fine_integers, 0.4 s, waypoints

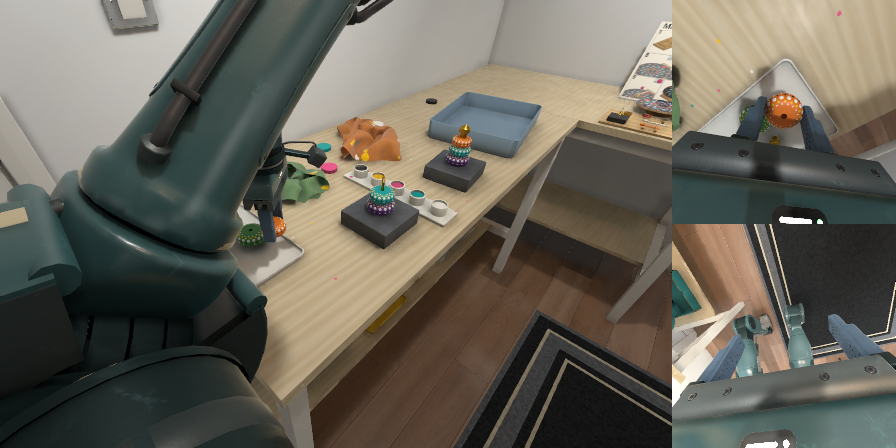R 329 -125 120, 0 0 -100, 0 -100 0, 110. L 313 473 78, 0 0 -100, -74 -67 0, 45. Base. Head 47 39. Camera 88 63 450, 53 57 -63, 73 -68 0
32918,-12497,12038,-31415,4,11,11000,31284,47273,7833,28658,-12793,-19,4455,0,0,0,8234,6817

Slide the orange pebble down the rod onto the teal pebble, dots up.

32874,-12499,12114,-31408,7,5,11000,36461,45737,16088,28635,-12776,34,3474,-12,-21,-2,8213,6810
